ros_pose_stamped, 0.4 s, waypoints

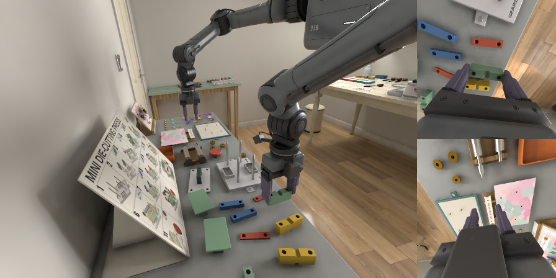R 500 -346 131, 0 0 -100, 100 0 0, 41. L 342 192 61, 0 -1 -100, -99 -11 0, 73. Base. Camera 606 572 439, -18 -89 -42, -97 23 -7
right_pose: {position: {x: 0.4999, y: -0.3458, z: 0.1306}, orientation: {x: 0.707, y: 0.708, z: -0.001, w: 0.001}}
right_gripper: {position: 0.0405}
left_pose: {position: {x: 0.3418, y: 0.1919, z: 0.0610}, orientation: {x: 0.745, y: -0.667, z: 0.003, w: 0.002}}
left_gripper: {position: 0.0727}
base: {forward: 0.0000, left: 0.0000, turn_left: 0.000}

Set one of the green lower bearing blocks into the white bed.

right_pose: {position: {x: 0.5002, y: -0.3462, z: 0.1309}, orientation: {x: 0.707, y: 0.707, z: 0.000, w: 0.001}}
left_pose: {position: {x: 0.3525, y: 0.1294, z: 0.1383}, orientation: {x: 0.731, y: -0.682, z: -0.001, w: 0.001}}
left_gripper: {position: 0.0617}
